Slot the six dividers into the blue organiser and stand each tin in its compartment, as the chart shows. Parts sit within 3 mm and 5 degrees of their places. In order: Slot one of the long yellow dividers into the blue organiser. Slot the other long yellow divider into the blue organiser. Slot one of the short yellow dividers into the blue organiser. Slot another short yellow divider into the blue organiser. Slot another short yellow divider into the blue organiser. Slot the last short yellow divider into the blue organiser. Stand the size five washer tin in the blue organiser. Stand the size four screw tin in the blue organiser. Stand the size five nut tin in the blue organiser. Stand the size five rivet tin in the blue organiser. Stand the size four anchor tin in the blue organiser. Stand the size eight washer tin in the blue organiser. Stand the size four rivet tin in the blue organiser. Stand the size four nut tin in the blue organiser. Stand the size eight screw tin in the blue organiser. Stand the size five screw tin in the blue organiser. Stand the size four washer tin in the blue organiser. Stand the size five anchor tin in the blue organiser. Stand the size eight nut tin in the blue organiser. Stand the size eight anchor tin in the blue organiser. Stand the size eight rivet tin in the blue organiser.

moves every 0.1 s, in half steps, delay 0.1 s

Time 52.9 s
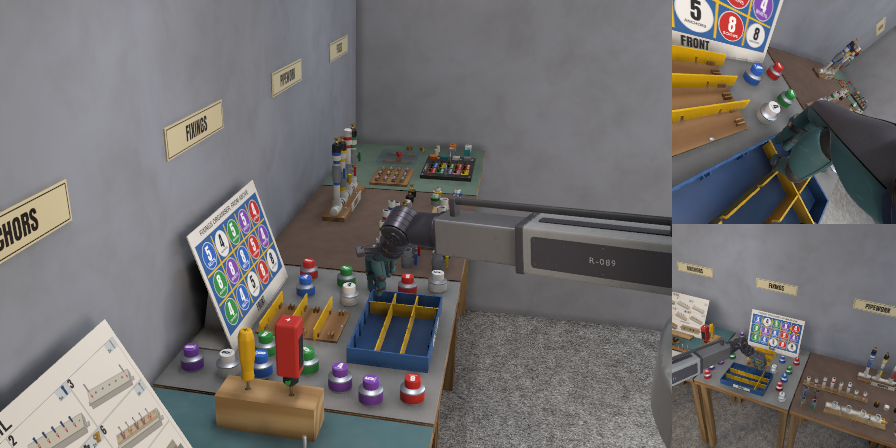C521 R519684624502600503466498594014t515533622i524562623m506562623r491532578l482532570e551631584

R432500490498428500500
R433502492498428500500
R431504492497430503500
R432508490497432503500
R437516491498444500500
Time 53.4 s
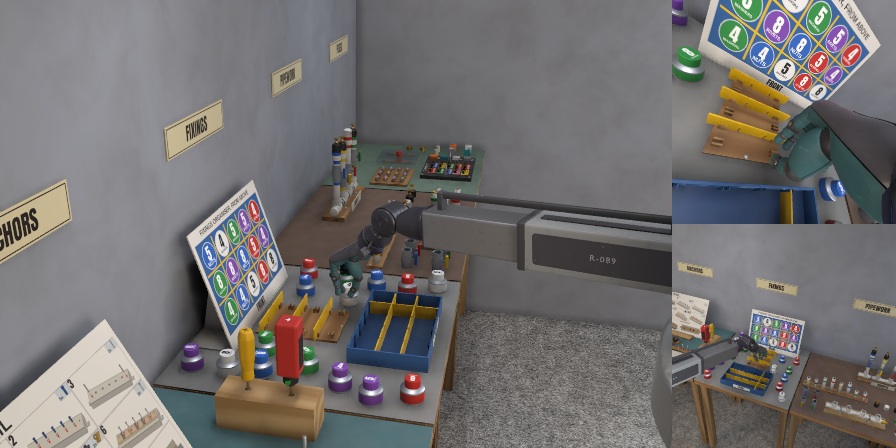C521 R501685621501600502416500554014t515533622i524562623m506562623r491532578l482532570e545631593

R445524493498462500500
R466528495498480500500
R487526497498492500500
R496516499
hold
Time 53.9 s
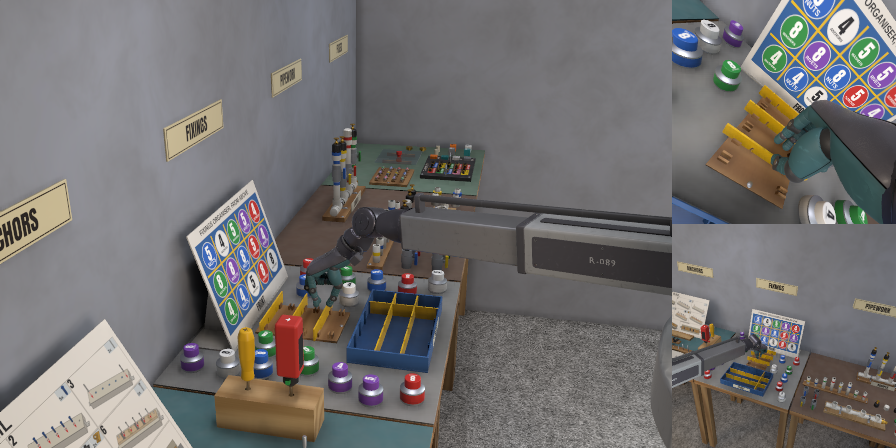C521 R489690619501600501403501525014t515533622i524562623m506562623r491532578l482532570e536636600

hold
hold
R500510502
R500520502
R500528502
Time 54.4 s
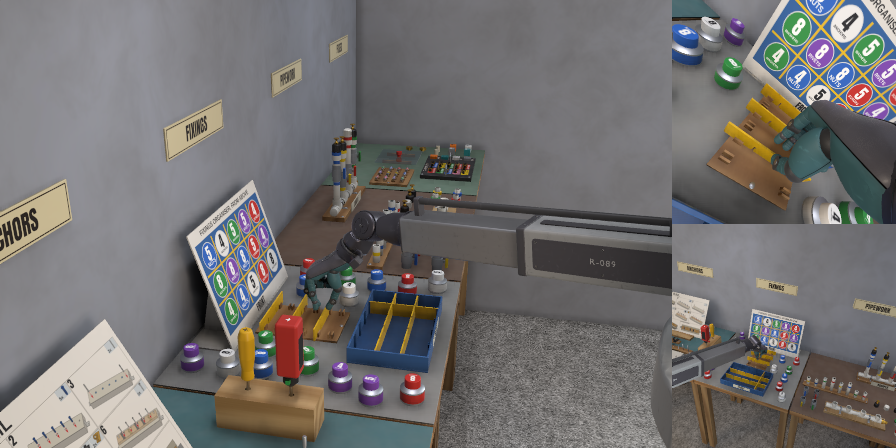C521 R489693619501600501403501525014t515533622i524562623m506562623r491532578l482532570e536638600

R500528500
R500522500
R500512500t500502500i500498500m500498500
Rt500506500i500495499m500495500
Ri500495499m500495500
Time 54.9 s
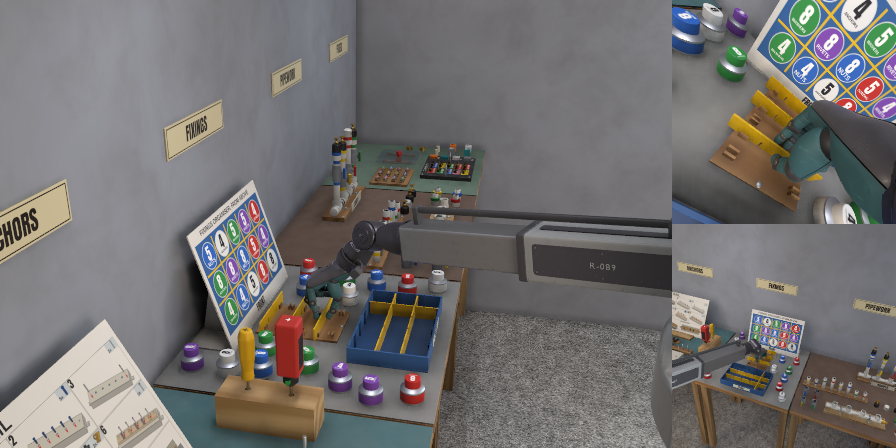C521 R489698619501600501403501525011t515534622i524561623m506561623r491532578l482532570e536643600

Rt500505500i500495499m500494500
Rt500505500i500495499m500494500
Rt500505500i500495499
Rt500504498i499498500m500498499
Rt501510495i498497499m499497497r500499497l501500498
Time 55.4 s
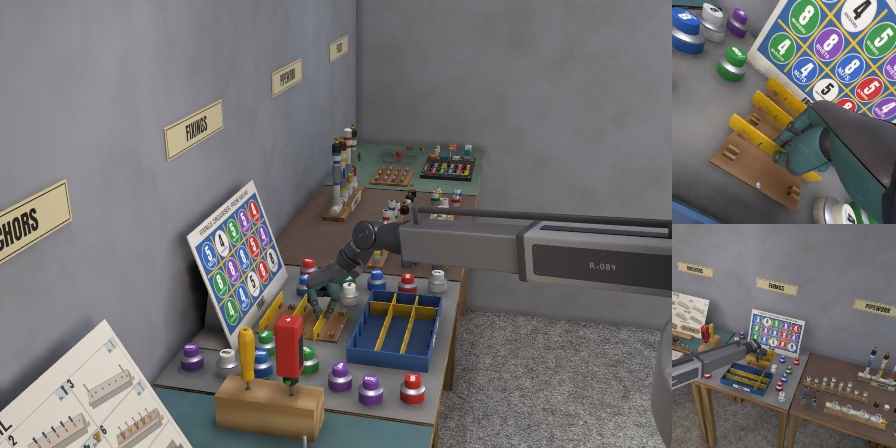C521 R489698619501600501403501525000t515539623i525554621m506554624r491532578l482532570e536643600

Rt502515493i498495499m499494496r501499496l502499496
Rt502514494i499494498r501499496
Rm500493497r500499496l502500496
Rr500499496l501500496
R498496500r500499496l501499496
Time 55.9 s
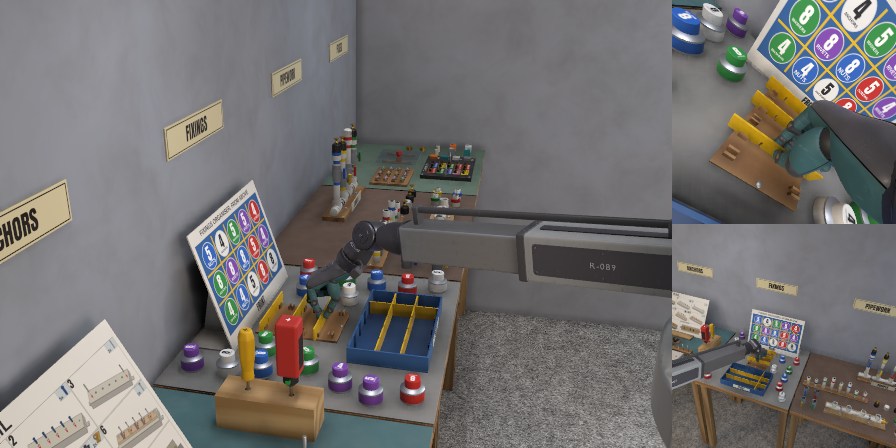C521 R489698619501600501403501525000t515541622i524554621m506554623r492530573l483531564e536643600

R498484500i498494498r500499496l501499496
R500468500r500499496l501500496
R502452500r500499496
R507442496500504500500r500499496
R523450483500518500500r500500496l500500498
